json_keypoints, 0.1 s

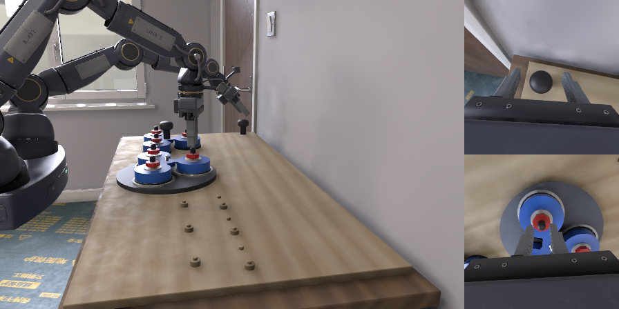R 536 -45 114, 0 0 -100, -28 -96 0, 26. L 786 449 110, 64 8 -77, 12 -99 1, 68. Base. Camera 448 -1061 358, 18 95 -27, 98 -19 0
{"right": {"points": [535.6, -45.2, 233.7, 541.9, -23.1, 113.7, 529.1, -67.3, 113.7]}, "left": {"points": [709.0, 440.1, 201.9, 791.2, 405.3, 110.3, 780.2, 493.0, 109.8]}, "base": [0.0, 0.0, 0.000]}

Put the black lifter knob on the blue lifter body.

{"right": {"points": [535.6, -45.0, 233.0, 538.3, -35.4, 113.0, 532.7, -54.7, 113.0]}, "left": {"points": [709.3, 439.6, 201.5, 791.5, 404.9, 109.8, 780.5, 492.6, 109.4]}}
